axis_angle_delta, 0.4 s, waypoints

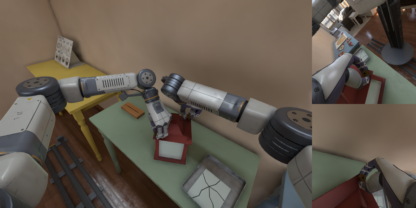R 614 57 971, 1 0 -100, 71 -71 1, 17, tips 14 30 124, 24 62 125, 7 62 125, -11 43 56, -22 42 51. L 467 157 970, 0 -1 -100, 57 82 -1, 16, tips 15 -31 124, 24 -62 125, 6 -62 125, -10 -43 56, -22 -42 51. Base. Camera 130 32 1410, 73 28 -62, 36 -93 0

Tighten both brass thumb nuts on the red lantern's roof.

right position: 0.1 -0.1 0.0; rotation: -0.04 0.11 0.99 4.5; gripper: 0.3; thumb: 0.0 -0.1 0.0; index: 0.0 0.1 0.0; middle: 0.0 0.0 0.0; ring: 0.0 0.0 0.0; little: 0.0 0.0 0.0
left position: -0.1 0.0 0.1; rotation: 0.06 -0.09 0.99 4.6; gripper: 0.3; thumb: 0.0 0.1 0.0; index: 0.0 -0.1 0.0; middle: 0.0 -0.1 0.0; ring: 0.0 0.0 0.0; little: 0.1 0.1 0.1
base: 0.0 0.0 0.0
